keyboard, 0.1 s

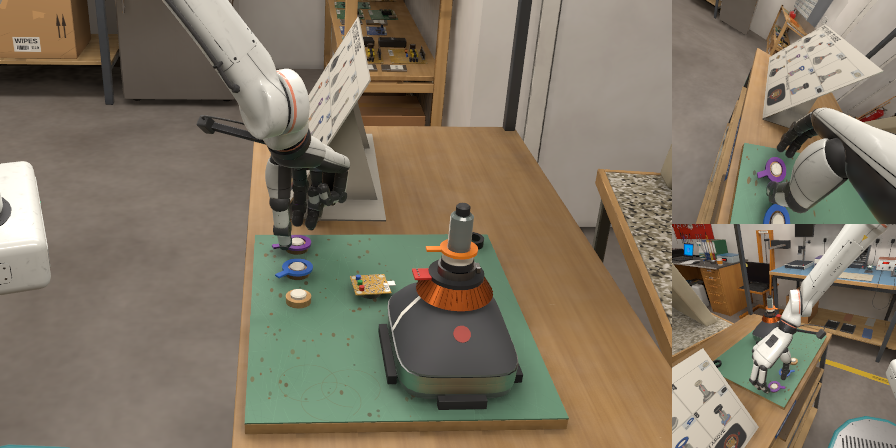R -47 660 1250, -1 100 0, 36 0 93, 56, tips 21 28 177, 33 105 178, 9 105 178, -14 57 94, -30 55 84. Base. Camera 720, 1 46 89, 100 -3 0

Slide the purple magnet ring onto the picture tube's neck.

> d1 f4 w1 q1
